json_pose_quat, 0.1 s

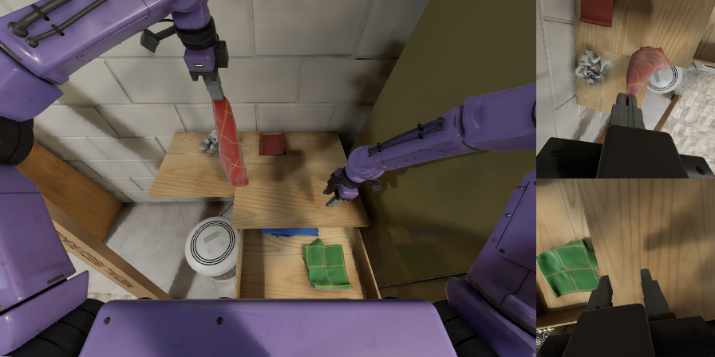R 443 -222 960, 3 20 -98, 100 0 3, 41. L 561 129 1288, 24 0 -97, -97 0 -24, 2. Base. Head 0 54. Camera 123 0 1529, 58 0 -81, 0 -100 0
{"right": {"position": [0.443, -0.222, 0.960], "rotation": [0.060, -0.702, -0.704, -0.084], "gripper": 0.041}, "left": {"position": [0.561, 0.129, 1.288], "rotation": [0.087, -0.701, 0.703, -0.084], "gripper": 0.002}, "base": [0.000, 0.000, 0.000], "head": [-0.001, 0.949]}

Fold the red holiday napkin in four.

{"right": {"position": [0.443, -0.222, 0.961]}, "left": {"position": [0.569, 0.091, 1.301], "rotation": [0.076, -0.702, 0.704, -0.076], "gripper": 0.000}, "base": [0.000, 0.000, 0.001], "head": [-0.001, 0.946]}
